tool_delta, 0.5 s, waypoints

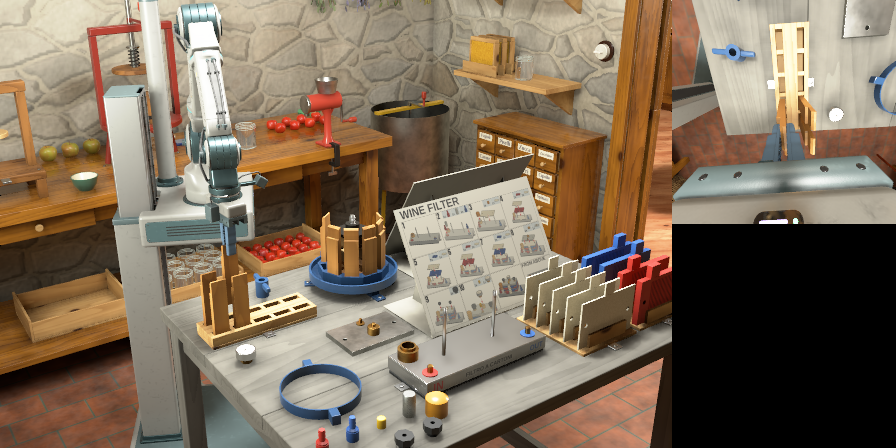R -257 688 1602, 0 100 0, 56 0 -83, 7. Base. Camera 882, -1 37 93, 100 2 0

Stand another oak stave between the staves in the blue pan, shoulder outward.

R643475473501500432493 B500500500
